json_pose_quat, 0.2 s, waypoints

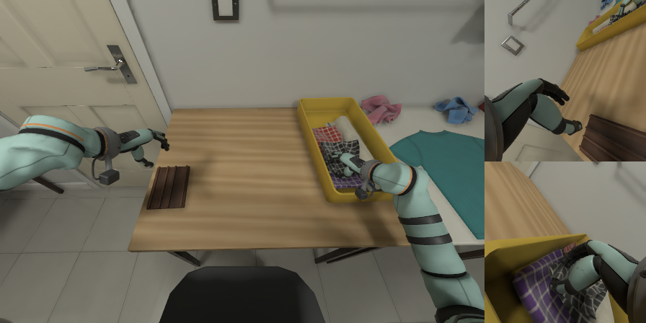R 483 -321 39, 26 10 -96, 90 34 28, 39, tips 13 14 105, 18 65 105, 4 66 105. L 431 224 182, 15 -8 -99, -85 50 -17, 44, tips 13 -11 105, 18 -67 105, 3 -68 105. Base. Head 0 46. Camera 143 0 548, 59 0 -81, 0 -100 0
{"right": {"position": [0.483, -0.321, 0.039], "rotation": [0.080, 0.563, 0.814, 0.114], "gripper": 0.039, "thumb": [0.013, 0.014, 0.105], "index": [0.018, 0.065, 0.105], "middle": [0.004, 0.066, 0.105]}, "left": {"position": [0.431, 0.224, 0.182], "rotation": [0.043, -0.495, 0.865, -0.073], "gripper": 0.044, "thumb": [0.013, -0.011, 0.105], "index": [0.018, -0.067, 0.105], "middle": [0.003, -0.068, 0.105]}, "base": [0.000, 0.000, 0.000], "head": [-0.001, 0.801]}

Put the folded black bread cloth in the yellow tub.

{"right": {"position": [0.488, -0.321, 0.036], "rotation": [0.081, 0.565, 0.814, 0.110], "gripper": 0.040, "thumb": [0.013, 0.013, 0.105], "middle": [0.004, 0.065, 0.105]}, "left": {"position": [0.431, 0.223, 0.182], "middle": [0.004, -0.068, 0.105]}}
